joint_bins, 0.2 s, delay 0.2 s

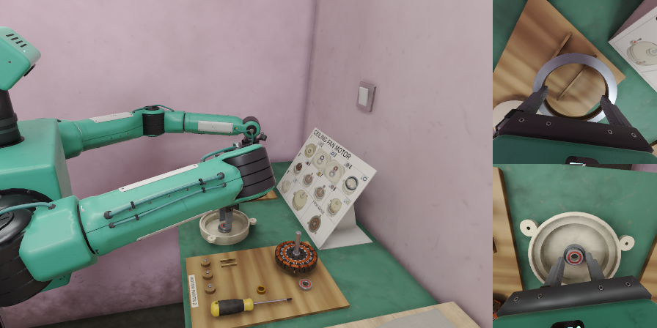R joints 100 3 -115 83 -76 67 -104, 576 78 35, -1 1 -100, 0 100 1, 42. L joints 88 29 -92 55 -90 87 -139, 777 284 74, -1 -1 -100, 26 -97 0, 105. Torso joints 623. Base. Camera 207 -744 651, 43 80 -41, 88 -47 2

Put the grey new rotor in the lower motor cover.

128 128 128 128 128 128 128 52 128 128 128 128 128 128 128 255 128 128 128 128
